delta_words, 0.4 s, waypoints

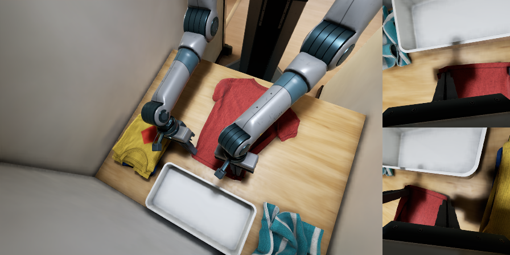R -92 791 175, 34 90 -26, -82 42 38, 2. L 75 783 91, 9 98 -20, -89 17 42, 3. Camera 812, -12 94 33, 99 12 0

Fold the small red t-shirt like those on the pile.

R right 1 near 1 tipaway 0 close 2 L right 0 tipaway 0 open 10
